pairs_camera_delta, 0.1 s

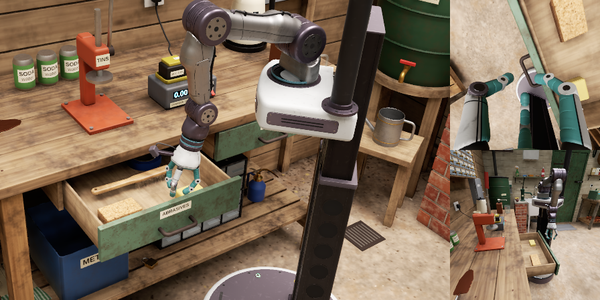R -126 101 1654, -30 87 39, 27 -32 91, 35, tips 0 -26 123, 20 12 122, -21 12 122. Camera 1865, 8 -84 -54

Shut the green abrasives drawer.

position x=+9 y=+53 z=-10 rotation rx=-2.3 ry=-9.9 rz=+0.3 grip=-6 thumb thumb_x=+0 thumb_y=+3 thumb_z=+1 index index_x=-1 index_y=-1 index_z=+1 middle middle_x=+2 middle_y=-1 middle_z=+1
